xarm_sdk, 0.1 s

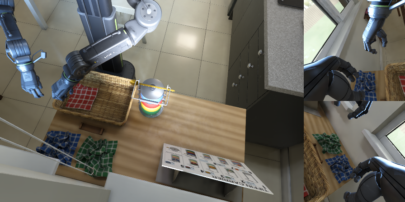R 521 -31 223, 5 -1 -100, 90 44 4, 29, tips 13 19 104, 20 61 105, 5 60 105, -8 34 55, -18 33 50. L 540 126 301, 1 -2 -100, -62 78 -2, 27, tips 12 -20 104, 20 -60 106, 5 -59 105, -8 -34 55, -18 -33 50. Base. Camera 839 524 1069, -42 -5 -91, -22 97 4
right.set_servo_cartesian([520.7, -30.6, 223.3, 177.6, 2.0, 116.0])
right.set_gripper_position(305)
right.move_thumb(12.8, 19.0, 104.0)
right.move_index(19.9, 60.8, 105.1)
right.move_middle(5.5, 60.4, 104.8)
right.move_ring(-8.0, 33.7, 55.2)
right.move_little(-17.6, 32.8, 49.8)
left.set_servo_cartesian([540.1, 126.4, 301.4, -179.0, -0.3, -141.6])
left.set_gripper_position(284)
left.move_thumb(12.3, -19.7, 104.5)
left.move_index(19.7, -59.6, 105.5)
left.move_middle(5.1, -58.9, 105.2)
left.move_ring(-8.3, -33.8, 55.2)
left.move_little(-18.0, -33.0, 49.8)
base.move(0.0, 0.0, 0.0)

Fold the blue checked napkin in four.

right.set_servo_cartesian([566.3, -20.9, 236.4, 177.5, 1.5, 114.6])
right.set_gripper_position(268)
right.move_thumb(12.8, 20.3, 103.9)
right.move_index(19.9, 59.0, 105.3)
right.move_middle(5.5, 59.3, 104.8)
right.move_ring(-9.0, 33.7, 55.6)
right.move_little(-17.4, 32.8, 49.6)
left.set_servo_cartesian([573.9, 127.0, 287.4, -178.7, 0.2, -135.5])
left.set_gripper_position(277)
left.move_thumb(12.3, -19.5, 104.5)
left.move_index(19.6, -58.7, 105.5)
left.move_ring(-8.3, -33.8, 55.0)
left.move_little(-17.8, -33.0, 49.8)
